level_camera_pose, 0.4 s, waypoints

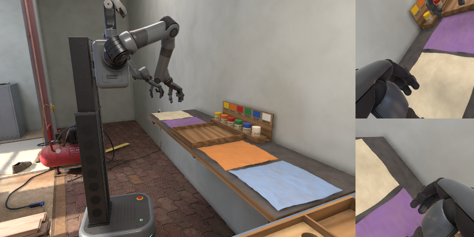R -18 261 1530, 5 100 -8, 82 1 57, 54, tips 16 11 124, 27 82 125, 6 82 125, -13 40 67. L -177 266 1776, 1 100 1, -98 1 18, 54, tips 17 -12 124, 27 -82 125, 6 -82 125, -13 -40 67. Base. Camera 1218, 0 25 97, 100 1 0
R496565632505600492582501557054t500500500i500500500m500500500r500500500 L456567694501600501402501518054t500500500i500500500m500500500r500500500 B500500500

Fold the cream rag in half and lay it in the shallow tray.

Ri500499500m500499500 L456567694501600501402501518055i500499500r500500499 B493499591
